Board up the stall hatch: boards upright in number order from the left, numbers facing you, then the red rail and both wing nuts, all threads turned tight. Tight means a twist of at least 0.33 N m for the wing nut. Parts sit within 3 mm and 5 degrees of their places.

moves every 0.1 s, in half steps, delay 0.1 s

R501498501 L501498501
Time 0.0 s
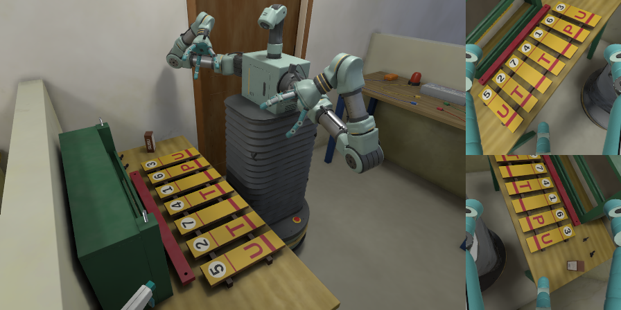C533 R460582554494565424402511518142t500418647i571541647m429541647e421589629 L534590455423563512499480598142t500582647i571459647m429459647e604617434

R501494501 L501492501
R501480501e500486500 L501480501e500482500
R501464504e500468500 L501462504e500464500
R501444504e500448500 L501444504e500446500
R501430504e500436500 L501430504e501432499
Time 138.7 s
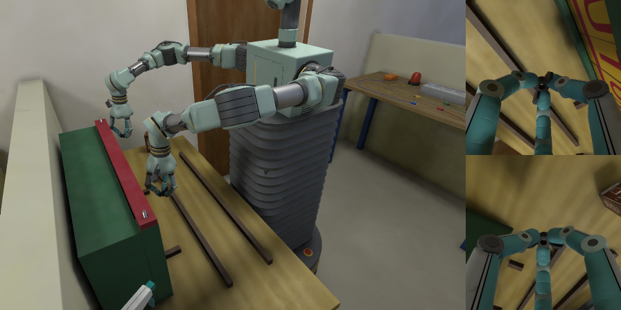C533 R377643516492600496590509543013t500486646i513507645m487507646e425569572 L442647422492600495416491446013t500513645i514492646m487493646e505559397

R530370436500518500500 L548392412500480500500
R530370436501518498500 L546392411500478500500
R531368434503518499500 L547392409500478500500
R528370435501518498500 L549392410500478500500
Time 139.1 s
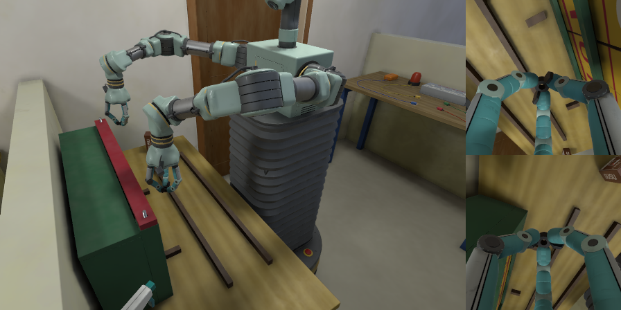C533 R381623506492600497594509534013t500486646i513507645m487508646e425557567 L449630408493600494423491437013t500513645i514492646m487493646e517548389

R517382425500518500500e506428418 L549390410501478498500e565444478
R501402417500516500500 L547392409501478498500e560446484
R481440409 L542396406500480500500
R462474408 L534406400498480499500
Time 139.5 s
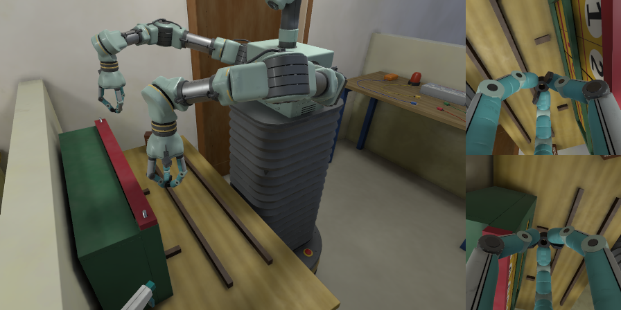C533 R384604494492600498597509524013t500486646i513507645m487508646e425545556 L456613394493600494431491428013t500513645i514492646m487493646e528538384

R456500417500502500500 L513430396498484499500t500494498i490507495m510503496
R459510435 L493456393
R473510461 L472484393500494500500
L460504400
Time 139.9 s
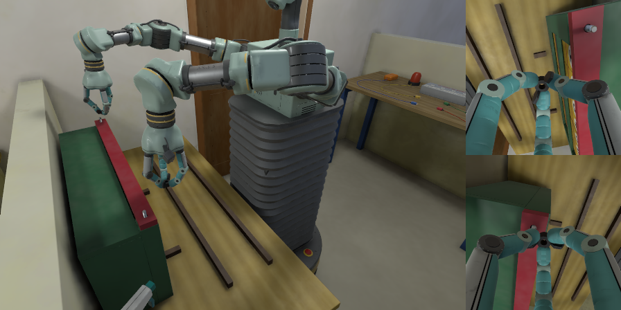C533 R377602479492600499597508522013t500486646i513507645m487508646e426547535 L459600375494600493439491421013t500513646i514493646m488493646e532536383

Ri489498495 L459512416
L467512433
L478508460
hold
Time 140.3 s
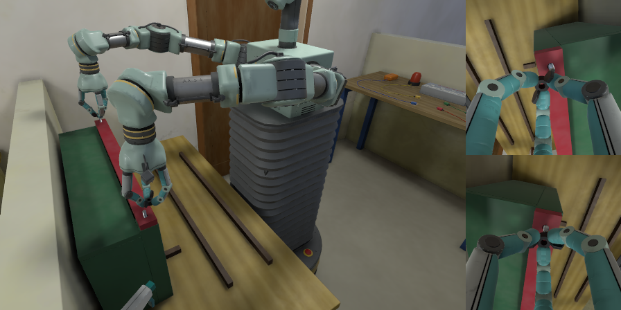C533 R375602478492600498597508522013t500487646i512507645m487508646e426547534 L453602362495600494439492421013t500513646i514493646m488493646e525542385

hold
hold
L503496502
Li489506494m508504495
hold
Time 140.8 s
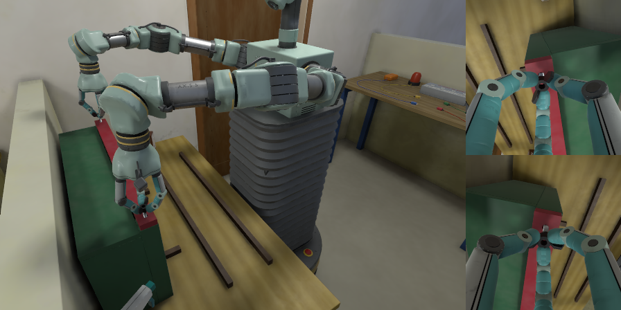C533 R375602478492600498597508522013t500487646i512507645m487508646e426547534 L451603359494600493439491421013t500513646i514493646m488493646e522544386

hold
R502500504 L504496505
hold
hold
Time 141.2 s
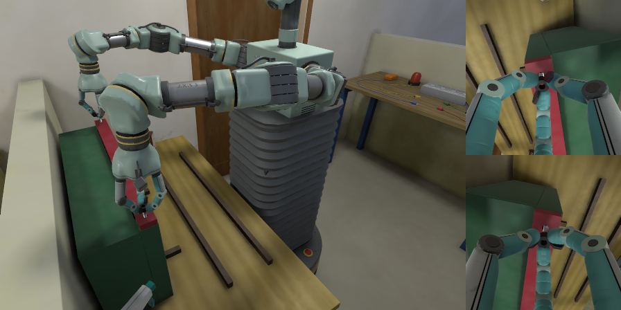C533 R375602478492600498597508522013t500487646i512507645m487508646e426547534 L451602359494600493439491421013t500513646i514493646m488493645e523544386

hold
hold
R502502504498500499500 L502502501501500498500t501493496m508504496
R500504507496500499500 L500506500503500499500
R500508507 L500510500
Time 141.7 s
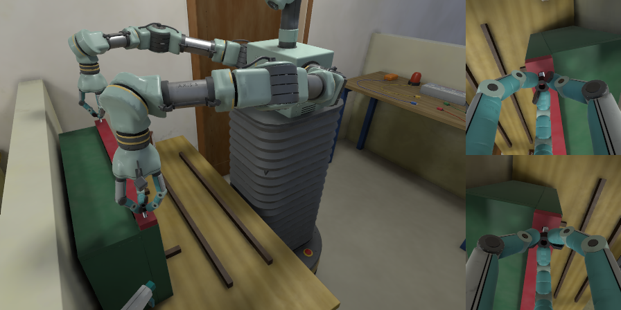C533 R375603479492600498597508522013t500487646i512507645m487508646e426548535 L451603359495600494439492421012t500513646i514493646m488493645e522544386

R501512506 L502512501
R503516502498500499500 L503516502501500498500
R503520502 L503520502
R503516502 L503516502
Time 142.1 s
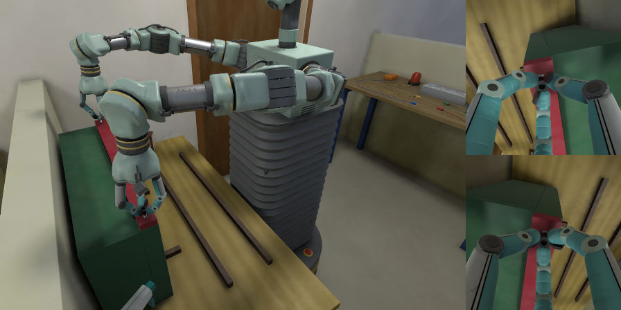C533 R375606479493600496597508522013t500487645i512507645m487508646e425549536 L451606359495600495439493421012t500513645i514493646m488493645e521546386

hold
hold
L503498502
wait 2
R503498502t500503499i495499498m507497497 Lt500497498i494503497m504502498
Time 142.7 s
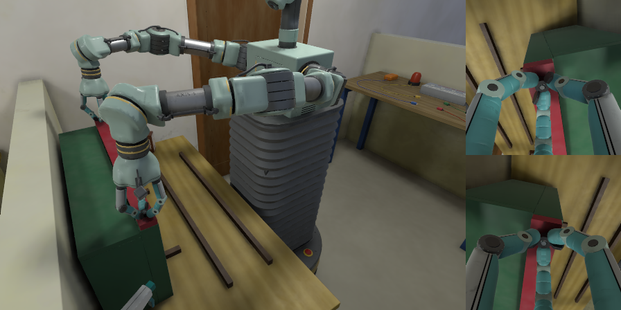C533 R375607479493600496597508522013t500487646i512508645m486508646e425550536 L451607359496600495439493421013t500513645i514493646m487493645e521547386

R506498502t500501500i500500501m501500500 L505498503t500501500i499500500m500501500
R508498503499498502500t500498500i501501500m499501500 L507498504499502502500t500501500i501499500m499499500
R509498504499494504500t500497500i502502500m498501500 L510496507498506503500t500502500i502499500m498498500
R511498505498488506500t500496500i503503500m497502500 L512498508494512506500t500503500i503498500m497497500
R511496505497482508500t500491500i508505500m493504500 L515498507493518507500t500509500i507496500m492495500
R512496508496480509500t500481500i517510500m486508500 L516498505492522509500t500519500i514492500m483489500
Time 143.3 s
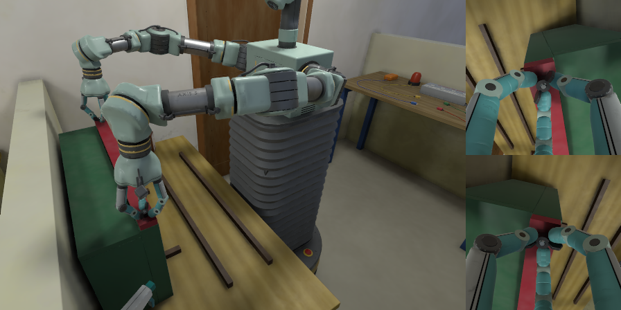C533 R376607479491600496597510524019t500483646i514508646m484509646e425550538 L451607360494600494437491423018t500517646i516491646m485493645e523546384

R512496508497478512500t500479500i518510500m484509500e499500528 L516498505492522509500t500525500i516491501m478484500
R510498511497478512500t500487500i513507501 L514498504491522511500t500515501m481486500
R508500510497476512500 L514500504491522511500t500505500i507496500m493496500
R508502510495478511500 L515500503492524509500m501501501
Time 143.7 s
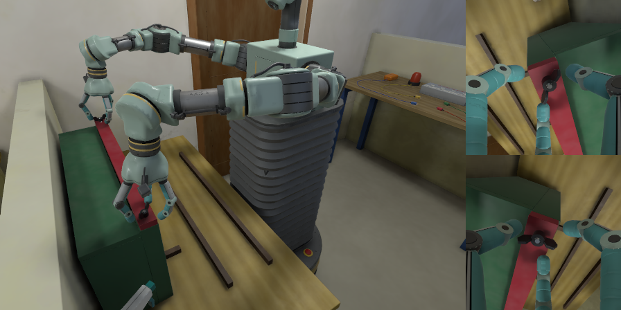C533 R377607480485599492592516537059t500461646i532519646m468519646e424550545 L453607360488599489428484432064t500541646i532482647m463478646e532545380

R510502511497476512500 L515502503492524509500i501499500m504503501
R508502513497478512500 L515502503492524509500
R508502517497478512500 L512502503492522509500
R506500530497484508500 L499500516493516507500
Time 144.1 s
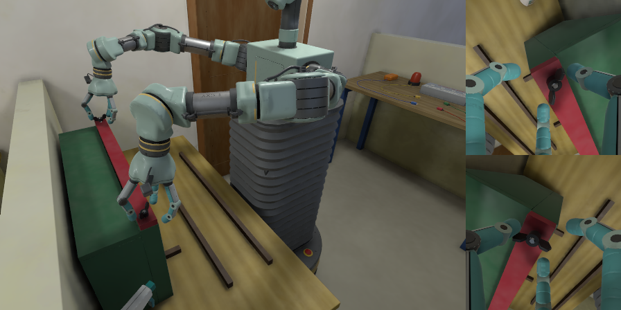C533 R378608482481597489586522546061t500461646i534519647m467519646e424551550 L455608360482597487422478442063t500540646i534481647m465480647e536546377

R509498544 L486500532
R522498550 L489498550499504502500
R538498544 L502498559
R554498523 L527496554
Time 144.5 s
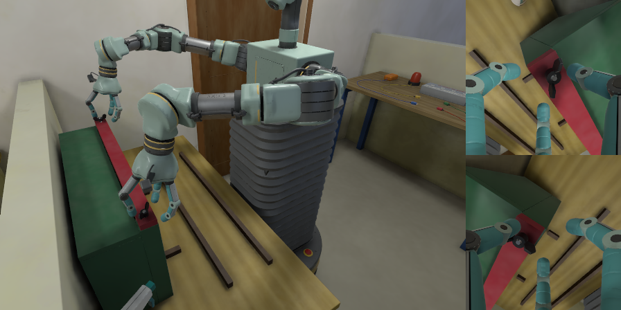C533 R379608487478597486582526552061t500461646i534519647m467519646e424552558 L454608364478596486419474448062t500540646i534481647m466480647e538547376

R562496500 L549496539
R558496473 L562498514
R545498453500500500500e497486460 L563500491
R520498439 L552500467t500499500
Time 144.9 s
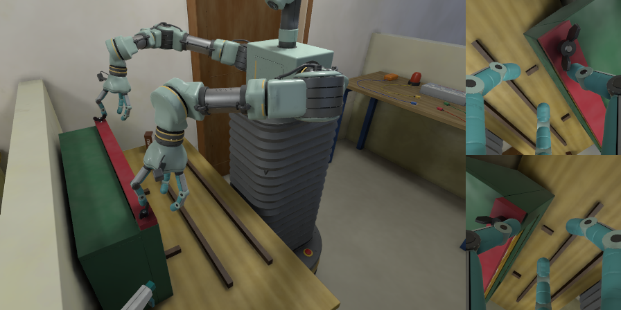C533 R387608489478597486582526552062t500461646i534519647m467519646e425551563 L459608371478596486419474448063t500540646i534481647m466480647e543545375

R495498437 L538500453t500498500
R468498450t500500501 L514498442
R451498468t500499501 L492498442
R443498496t500498501 L467498455
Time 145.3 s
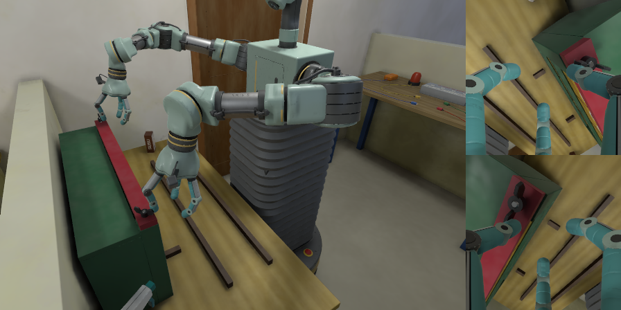C533 R388608480478597486582526552060t500463646i534519647m467519646e424549554 L466608365478597486419474448062t500539646i534481647m466480647e549546372

R448498518 L451498473t500500501
R465498525t500498500 L445498500t500501501
R481498521t500498500 L448496521t500502501e440498523
L464496526
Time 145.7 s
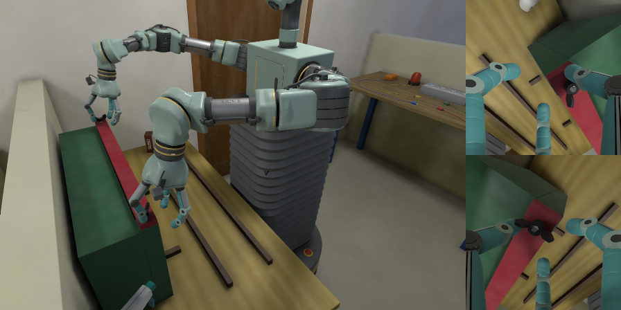C533 R379608480478597486581526552061t500462647i534519647m467519646e424551552 L458608359478597486419474448061t500537647i534481647m466480647e541548375

Lt500502500
Lt500502500
Rt500499500 Lt500502500
hold
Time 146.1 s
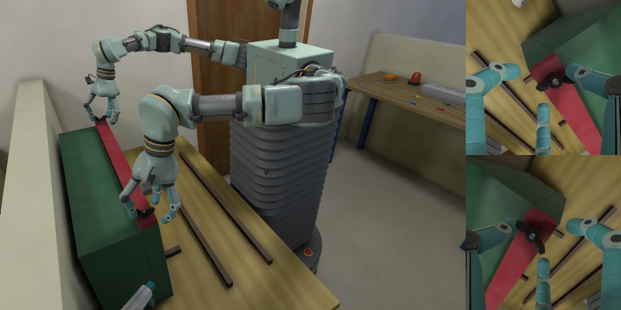C533 R379608481478597486581526552061t500461647i534519647m467519646e424552552 L455608362478597486419474448062t500539647i534481647m466480647e538547376

R502498501
hold
hold
R500496500
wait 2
